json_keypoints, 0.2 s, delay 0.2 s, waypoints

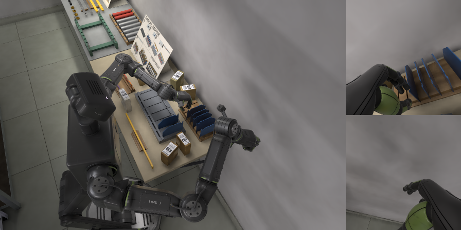R 603 -116 375, 0 0 -100, 100 0 0, 96, tips 15 -12 123, 23 106 124, 6 106 125, -10 40 66, -21 39 60. L 477 294 146, 10 -8 -99, -89 -44 -6, 16, tips 15 -31 124, 24 -62 126, 6 -62 125, -10 -40 66, -22 -39 59. Base. Camera 201 -584 1326, 13 58 -81, 98 -21 1
{"right": {"points": [603.0, -115.6, 495.3, 544.7, -115.9, 375.5, 660.7, -115.8, 375.2], "thumb": [15.0, -12.3, 123.0], "index": [23.2, 105.5, 124.3], "middle": [6.1, 106.3, 125.3], "ring": [-9.7, 40.5, 66.4], "little": [-21.5, 38.9, 59.5]}, "left": {"points": [464.7, 303.2, 265.0, 461.1, 285.7, 145.0, 493.4, 301.7, 147.1], "thumb": [15.1, -31.1, 124.4], "index": [23.6, -62.4, 125.5], "middle": [6.5, -62.0, 125.1], "ring": [-9.6, -40.3, 65.8], "little": [-21.7, -39.4, 59.1]}, "base": [0.0, 0.0, 0.000]}

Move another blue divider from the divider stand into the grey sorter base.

{"right": {"points": [603.1, -116.1, 495.0, 544.9, -116.2, 375.1, 660.9, -116.1, 374.9], "thumb": [14.9, -12.0, 123.1], "index": [23.1, 105.6, 124.3], "middle": [5.9, 106.3, 125.3], "ring": [-9.8, 39.7, 66.2], "little": [-20.6, 39.1, 59.2]}, "left": {"points": [489.0, 305.6, 270.0, 494.8, 288.1, 150.0, 514.8, 318.4, 152.1], "thumb": [15.0, -30.4, 124.4], "index": [23.6, -62.5, 125.5], "middle": [6.5, -62.1, 125.1], "little": [-21.6, -39.4, 59.2]}}
